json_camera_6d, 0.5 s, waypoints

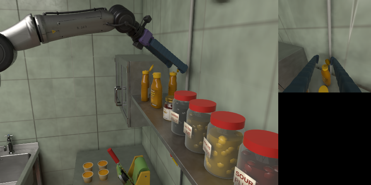R 192 -143 1030, 63 33 70, 59 37 -71, 72. Camera 1945, 0 -97 -25
{"arm": {"position": [0.192, -0.143, 1.030], "rotation": [0.497, -0.867, -0.038, 0.595, 0.372, -0.713], "gripper": 0.072}}

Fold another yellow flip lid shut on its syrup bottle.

{"arm": {"position": [0.156, -0.169, 1.037], "rotation": [0.495, -0.868, -0.041, 0.596, 0.373, -0.711], "gripper": 0.072}}
